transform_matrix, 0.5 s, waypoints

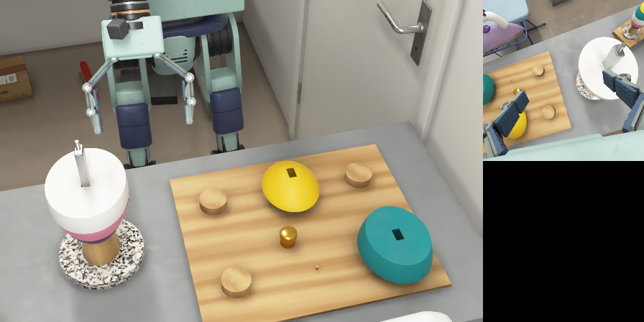R 575 -130 277, 57 -5 -82, -8 -100 0, 138. Base. Camera 1441 -178 1065, -68 17 -71, 24 97 0
matrix: 0.817 -0.079 0.572 0.575 -0.064 -0.997 -0.045 -0.130 0.574 0.000 -0.819 0.277; gripper: 0.138
base: 0.000 0.000 0.000

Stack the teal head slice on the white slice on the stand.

matrix: 0.818 -0.048 0.573 0.625 -0.043 -0.999 -0.022 0.050 0.573 -0.006 -0.819 0.216
